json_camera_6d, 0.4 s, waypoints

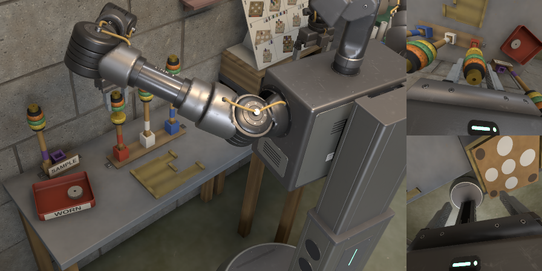R 350 -248 1493, -6 74 68, 87 -29 39, 110. L -267 -101 1394, -6 73 68, -74 42 -52, 49. Base. Camera 1850, 6 -73 -68
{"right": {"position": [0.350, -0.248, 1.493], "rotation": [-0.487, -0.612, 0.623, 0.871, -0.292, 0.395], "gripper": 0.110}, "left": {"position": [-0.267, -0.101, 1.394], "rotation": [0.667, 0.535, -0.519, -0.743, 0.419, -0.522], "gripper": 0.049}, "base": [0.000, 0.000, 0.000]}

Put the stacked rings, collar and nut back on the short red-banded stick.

{"right": {"position": [0.350, -0.248, 1.493], "rotation": [-0.487, -0.613, 0.622, 0.871, -0.292, 0.395], "gripper": 0.110}, "left": {"position": [-0.268, -0.090, 1.403], "rotation": [0.667, 0.535, -0.518, -0.742, 0.419, -0.523], "gripper": 0.041}, "base": [0.000, 0.000, 0.000]}
